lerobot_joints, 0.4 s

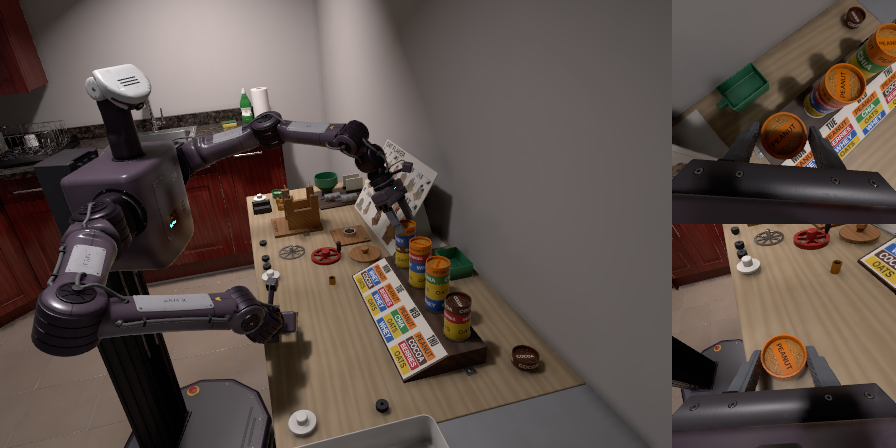R joints 92 74 -118 113 -33 30 -136, 409 -158 27, 0 77 -64, 100 0 0, 55. L joints 105 10 -109 46 -57 16 -75, 748 57 179, 43 -25 -87, -50 -87 0, 63. Torso joints 699. Base. Camera 627 -1014 735, -6 89 -45, 100 3 -7
{"right_j1.pos": 91.7, "right_j2.pos": 73.5, "right_j3.pos": -117.6, "right_j4.pos": 113.2, "right_j5.pos": -32.9, "right_j6.pos": 29.7, "right_j7.pos": -136.4, "right_grip.pos": 50, "left_j1.pos": 104.9, "left_j2.pos": 9.8, "left_j3.pos": -108.7, "left_j4.pos": 46.4, "left_j5.pos": -57.3, "left_j6.pos": 16.4, "left_j7.pos": -75.0, "left_grip.pos": 57, "t1.pos": 699.2, "forward.pos": 0.0, "left.pos": 0.0, "turn_left.pos": 0.0}

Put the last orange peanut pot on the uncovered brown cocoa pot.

{"right_j1.pos": 92.0, "right_j2.pos": 73.7, "right_j3.pos": -117.5, "right_j4.pos": 113.5, "right_j5.pos": -33.2, "right_j6.pos": 29.3, "right_j7.pos": -136.5, "right_grip.pos": 45, "left_j1.pos": 105.0, "left_j2.pos": 10.0, "left_j3.pos": -108.5, "left_j4.pos": 46.9, "left_j5.pos": -57.3, "left_j6.pos": 16.2, "left_j7.pos": -74.9, "left_grip.pos": 64, "t1.pos": 699.2, "forward.pos": 0.0, "left.pos": 0.0, "turn_left.pos": 0.0}
